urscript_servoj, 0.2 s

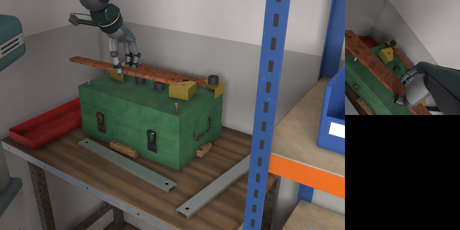R joints 33 39 131 -22 -10, 428 -230 254, -13 -4 -99, 90 -42 -10, 30, tips 15 23 124, 22 68 126, 4 69 125. Torso joints 794. Base. Camera -583 -465 634, 88 9 -46, 9 -100 -1
servoj([0.5803, 0.6874, 2.2839, -0.3864, -0.1760])
rq_move(175)
set_thumb([0.015, 0.023, 0.124])
set_index([0.022, 0.068, 0.126])
set_middle([0.004, 0.069, 0.125])
set_torso([0.794])
set_base([0.000, 0.000, 0.0000])

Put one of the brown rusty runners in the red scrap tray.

servoj([0.5103, 0.6662, 2.2061, -0.1786, -0.2354])
rq_move(215)
set_thumb([0.018, 0.053, 0.114])
set_index([0.020, 0.048, 0.119])
set_middle([0.004, 0.060, 0.122])
set_base([0.000, 0.000, -0.0002])
